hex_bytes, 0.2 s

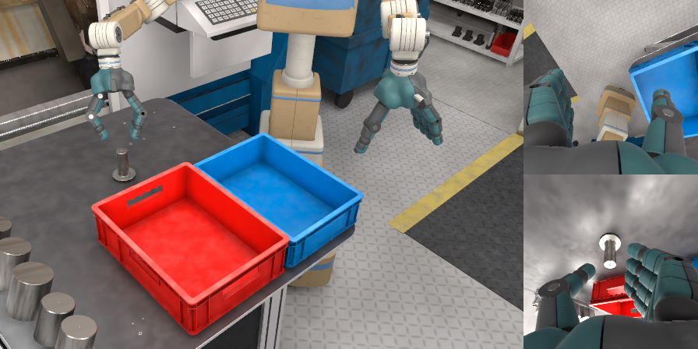R -355 846 1282, 12 93 -35, 95 -1 30, 58, tips 0 -43 180, 43 40 183, 14 40 183, -14 40 183, -43 40 183. L 385 701 1107, 13 99 -1, -94 12 -32, 156, tips 0 97 180, 43 -93 183, 14 -93 183, -14 -93 183, -43 -93 183. Camera 990, 4 61 79, 100 -7 0

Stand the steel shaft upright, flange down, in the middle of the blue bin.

8017FC906800800800B0780080E8018007EA8018007EA8018007EA8018007EA801800801800800800800000800800800800800800800800800800800800800800800
